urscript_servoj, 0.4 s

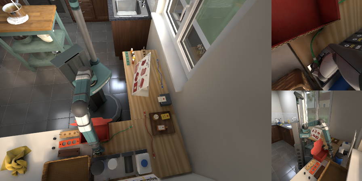R joints 40 64 93 2 -106, 470 -397 799, -4 -72 -69, 50 58 -64, 3, tips 18 34 106, 19 58 107, 7 45 62. Torso joints 736. Base. Camera 661 -209 2037, -23 38 -89, 78 62 6
servoj([0.7046, 1.1206, 1.6276, 0.0326, -1.8502])
rq_move(248)
set_thumb([0.018, 0.034, 0.106])
set_index([0.019, 0.058, 0.107])
set_middle([0.007, 0.045, 0.062])
set_torso([0.736])
set_base([0.000, 0.000, 0.0000])

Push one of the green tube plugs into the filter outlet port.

servoj([0.7016, 1.1152, 1.6506, 0.0144, -1.8477])
rq_move(255)
set_thumb([0.018, 0.043, 0.102])
set_index([0.021, 0.048, 0.101])
set_middle([0.007, 0.045, 0.063])
set_base([0.000, 0.000, -0.0005])
